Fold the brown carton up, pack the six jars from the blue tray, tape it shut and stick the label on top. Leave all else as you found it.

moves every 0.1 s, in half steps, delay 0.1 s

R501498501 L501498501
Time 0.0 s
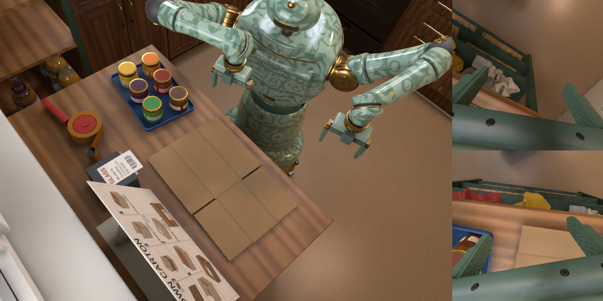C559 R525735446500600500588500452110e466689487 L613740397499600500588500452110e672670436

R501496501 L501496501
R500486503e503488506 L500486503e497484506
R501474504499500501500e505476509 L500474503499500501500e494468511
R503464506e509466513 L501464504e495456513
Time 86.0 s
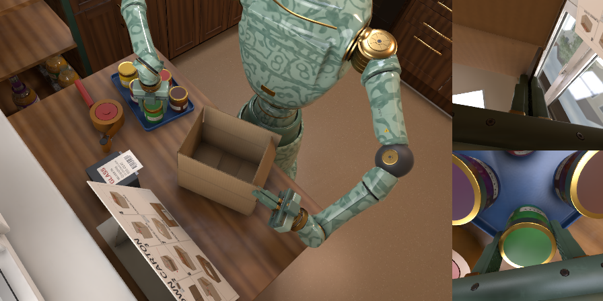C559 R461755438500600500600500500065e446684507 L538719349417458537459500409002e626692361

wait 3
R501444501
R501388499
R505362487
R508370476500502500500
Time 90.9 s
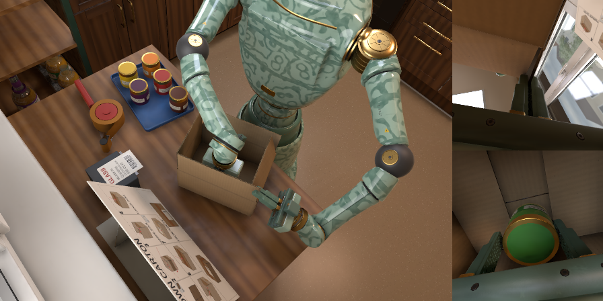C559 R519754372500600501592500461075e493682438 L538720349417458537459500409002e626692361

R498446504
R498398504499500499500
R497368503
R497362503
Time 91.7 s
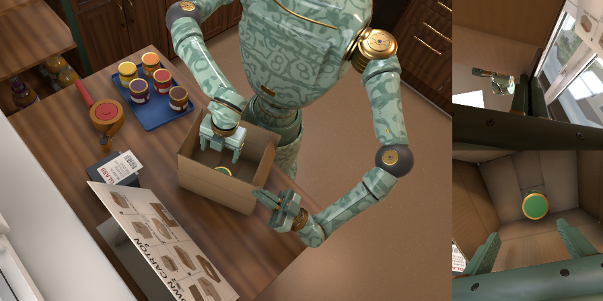C559 R513712377500600500591500459088e484657444 L538720349417458537459500409002e626692361

R406458572500518500500
R396474582503520500500
R395490590503522500500
R401502596503522500500
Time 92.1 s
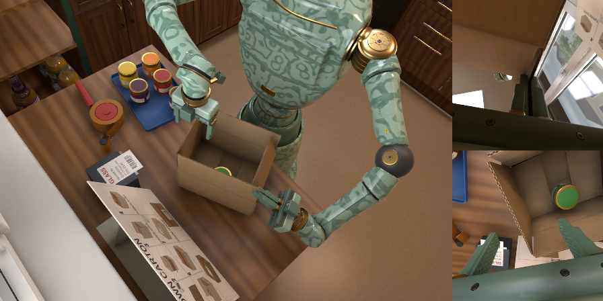C559 R492706393500600499584500447088e466652461 L538720349417458537459500409002e626692361

R410516603501524499500
R417528608501528499500
R424540612503528500500
R429548614501528501500
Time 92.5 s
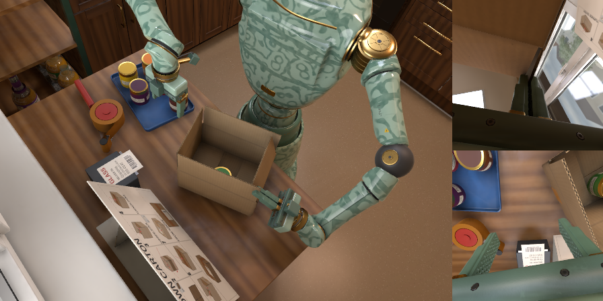C559 R474711414500600499573500432088e452654484 L538720349417458537459500409002e626692361

R431554614497526506500
R430558612494524511500
R431560611491522517500
R430562610488520519500
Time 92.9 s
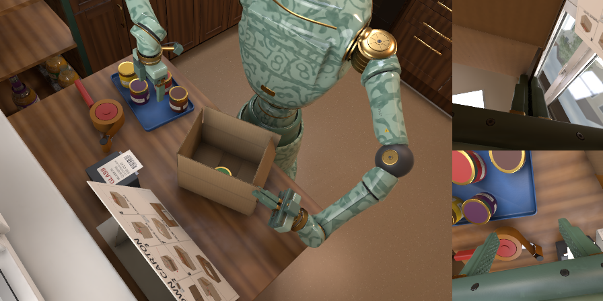C559 R459723437492600494560500420088e446662510 L538720349417458537459500409002e626692361

R432562608487520521500
R436558601487518521500
R461536564491512514500
R487512524
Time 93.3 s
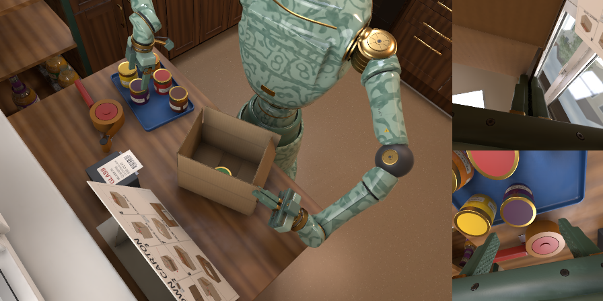C559 R447734456479597487550500413088e449670531 L538720349417458537459500409002e626692361

R499500501
hold
R501504501
R500530500
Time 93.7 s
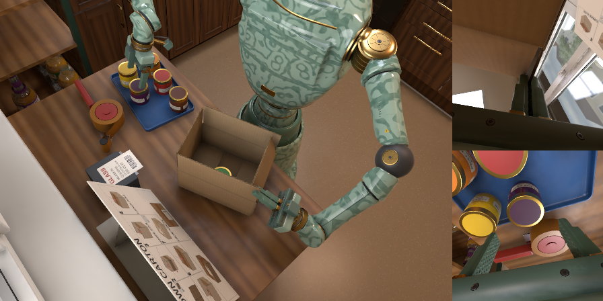C559 R446735456478597487549500413088e450671535 L538720349417458537459500409002e626692361

R501558499501498501500
R501568499
R501564499500498500500
R500556500e496512487
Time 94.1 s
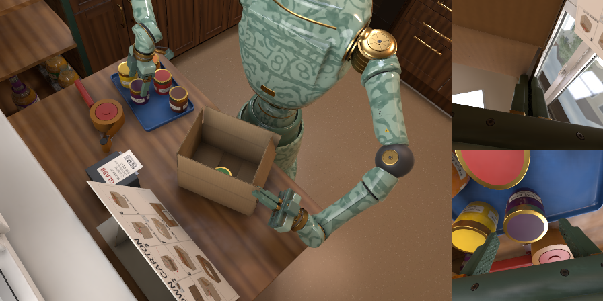C559 R446748456478597488550501413088e449674532 L538720349417458537459500409002e626692361

R501546501e496506487
R500526500
hold
hold
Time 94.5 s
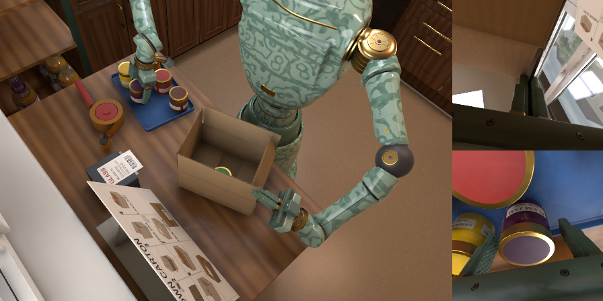C559 R446755456478597488550500413088e448675530 L538720349417458537459500409002e626692361

R501498501500500500460
R501500501500500500460
R501500501500500500460
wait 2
R500498500500500500460
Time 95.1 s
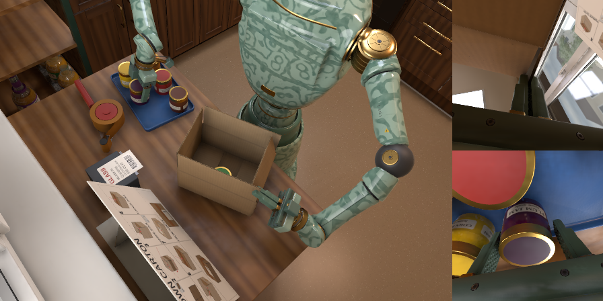C559 R446755456478597487550500413065e448675530 L538720349417458537459500409002e626692361

R500498500500500500490
R500498500499500501490
R500498500499500501490
hold
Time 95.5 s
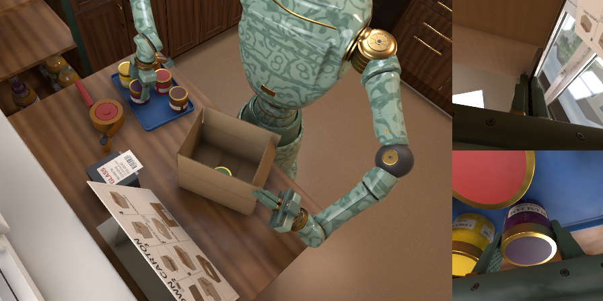C559 R446755456477597487550500413064e448676530 L538720349417458537459500409002e626692361

hold
R501498501500500500500
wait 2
R500440500
R500384497
R506364486
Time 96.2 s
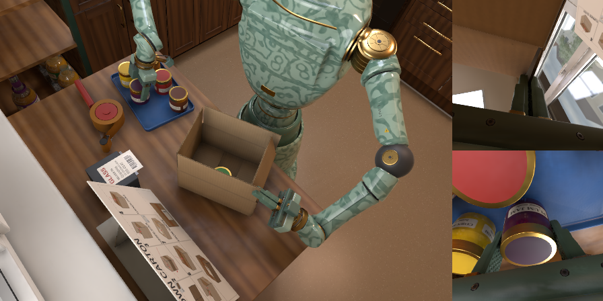C559 R446751456478597487550500413064e448675531 L538720349417458537459500409002e626692360

R514376471500502497500
R526390443504504493500
R538404421507504488500e485438402
R546414402507504488500
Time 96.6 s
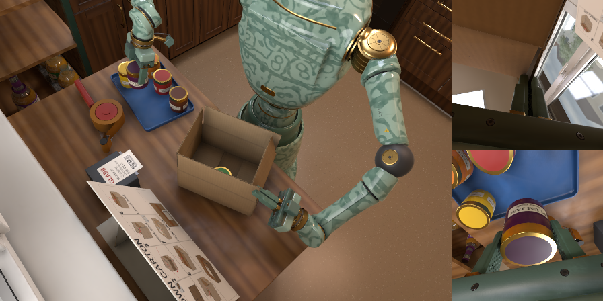C559 R450723448481598489549500413064e447663522 L538720349417458537459500409002e626692361

R550420395507504488500
R554426391505504487500
R554436389503504489500
R553446384502506496500
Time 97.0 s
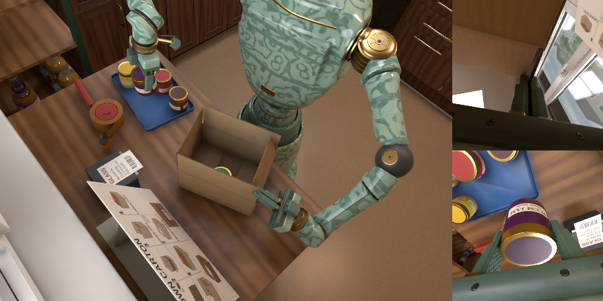C559 R459709428490599495546501411064e448653502 L538720349417458537459500409002e626692361

R556458381500506500500
R560466380497506500500
R564472385497504500500
R578480399497504503500
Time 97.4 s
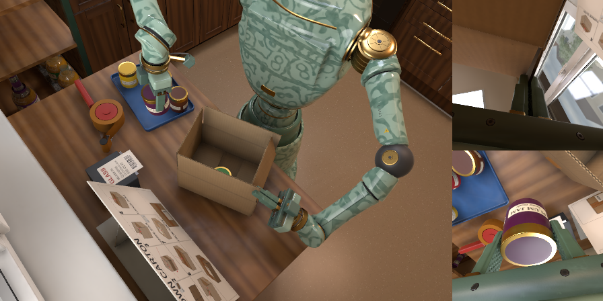C559 R473699400493600497542501409064e462645470 L538720349417458537459500409002e626692361

R593488415496504507500
R611494434494504508500
R618504450494504508500
R596536468494502511500
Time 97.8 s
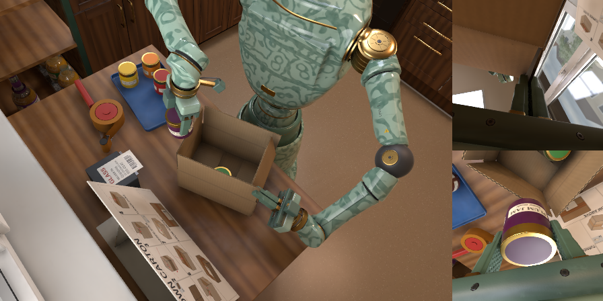C559 R494698384488599496539501408064e479642453 L538720349417458537459500409002e626692361

R562572478494500511500
R523606489494500511500
R494626497494500511500
R482634501494500508500
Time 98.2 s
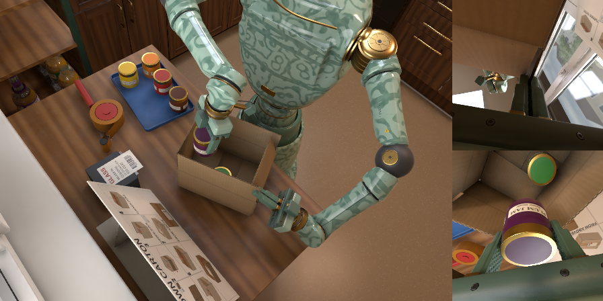C559 R505711379481598493538501408064e483647447 L538720349417458537459500409002e626692361

R477634502496500507500
R484630504
R493622504
R498592504499498501500
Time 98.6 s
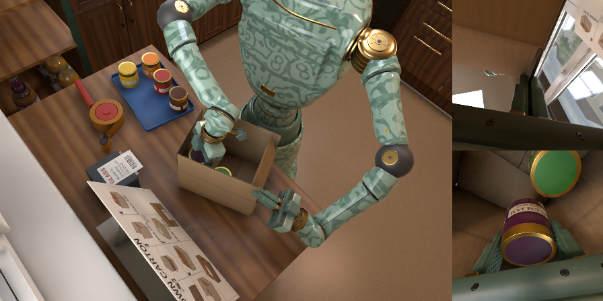C559 R501743379477597491538500407064e482667443 L538720349417458537459500409002e626692361

R500556506
R498524504
hold
hold
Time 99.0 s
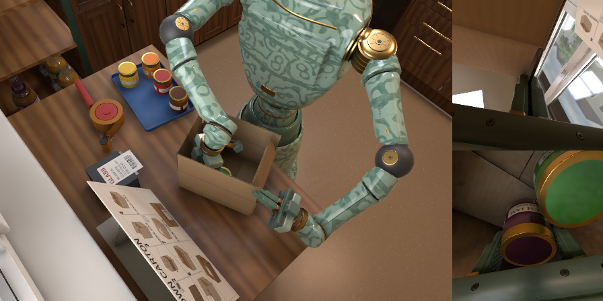C559 R501753379476597490538500408064e482672443 L538720349417458537459500409002e626692361

hold
R500496500
hold
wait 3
R501500501500500500510
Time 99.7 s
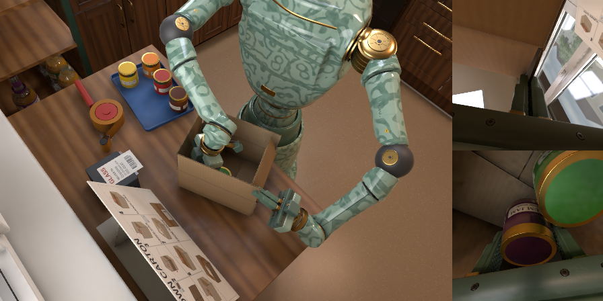C559 R501753379476597490538500408064e482672443 L538720349417458537459500409002e626692361

hold
hold
R500498503
R500486503
R499440501
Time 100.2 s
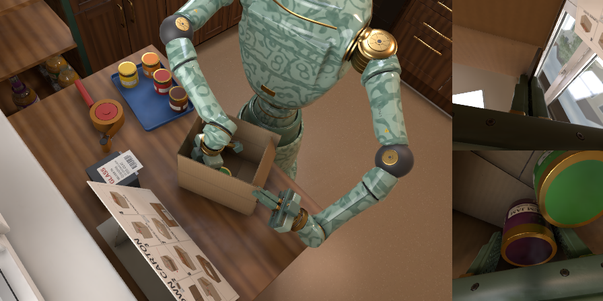C559 R501753379476597490538500408074e482672443 L538720349417458537459500409002e626692361

R499394501
R500368503
R500364503
R494370508
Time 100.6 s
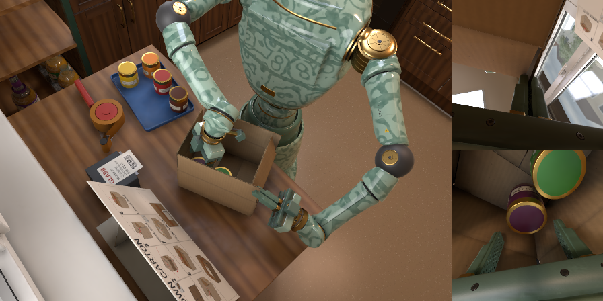C559 R501731379476597489539499408074e480656446 L538720349417458537459500409002e626692361

R484384518503496497513
R469408534510474488500
R455432551519450479500
R441460572522436474500
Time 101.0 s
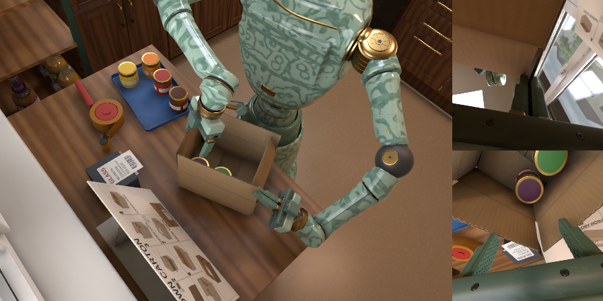C559 R498711383480598490546500411087e476648452 L538720349417458537459500409002e626692361

R432480586522434474500
R428500598516436482500
R427514604509440492500
R429526611506444497500
